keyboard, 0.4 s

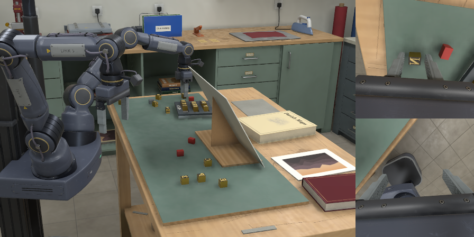R -188 493 1260, -1 100 0, -43 0 -90, 110. L 34 690 2161, 0 100 0, 29 0 -96, 40. Base. Camera 1587, 0 36 93, 100 0 0

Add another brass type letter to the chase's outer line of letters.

L> a3 s1 q1
